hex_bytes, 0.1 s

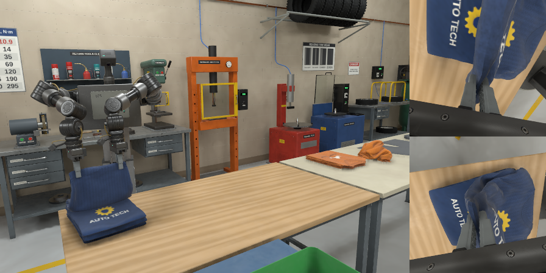R -574 382 1200, 4 100 -5, -58 7 81, 8. L -419 384 1311, 4 100 -5, -58 6 82, 8. Base. Camera 621, -1 19 98, 100 3 0

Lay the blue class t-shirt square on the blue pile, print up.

7FB7EF8147F07FA802F2A7FF7EC8147EE8087F4F54800800800
